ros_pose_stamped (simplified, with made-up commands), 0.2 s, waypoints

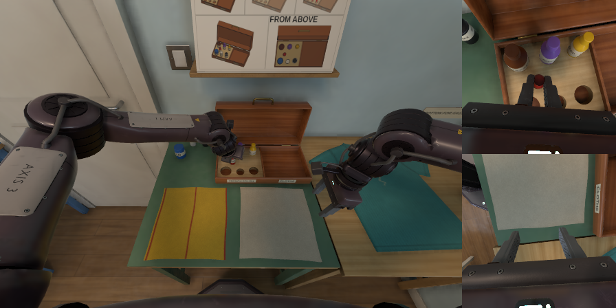R 374 -271 948, 1 14 -99, 100 -5 0, 64. L 619 -7 885, 51 -15 -85, -28 -96 0, 15. Base. Head 0 48. Camera 134 -2 1434, 67 0 -75, 0 -100 0
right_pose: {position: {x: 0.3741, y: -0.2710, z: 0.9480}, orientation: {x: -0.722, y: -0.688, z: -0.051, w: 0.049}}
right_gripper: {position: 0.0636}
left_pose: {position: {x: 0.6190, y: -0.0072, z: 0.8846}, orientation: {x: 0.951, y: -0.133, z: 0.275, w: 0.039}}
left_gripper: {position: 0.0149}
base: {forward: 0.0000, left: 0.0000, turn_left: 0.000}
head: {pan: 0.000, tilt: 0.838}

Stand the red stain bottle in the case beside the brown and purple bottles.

right_pose: {position: {x: 0.3744, y: -0.2710, z: 0.9479}, orientation: {x: -0.722, y: -0.688, z: -0.051, w: 0.049}}
left_pose: {position: {x: 0.6193, y: -0.0072, z: 0.8796}, orientation: {x: 0.951, y: -0.133, z: 0.275, w: 0.039}}
left_gripper: {position: 0.0088}
base: {forward: 0.0000, left: -0.0001, turn_left: 0.000}
